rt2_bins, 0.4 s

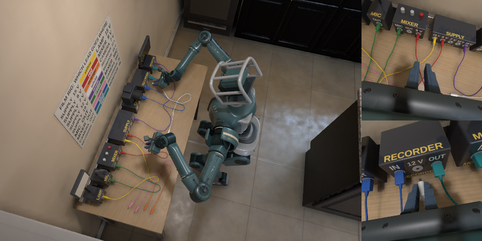R 565 -184 827, 71 -1 -70, -1 -100 1, 12. L 441 329 985, 61 -1 -79, 0 -100 1, 12. Base. Camera 138 848 2429, 10 -44 -89, -97 -25 2

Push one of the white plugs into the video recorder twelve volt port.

0 141 129 131 128 128 125 255 128 128 128 128 128 128 228 128 128 128
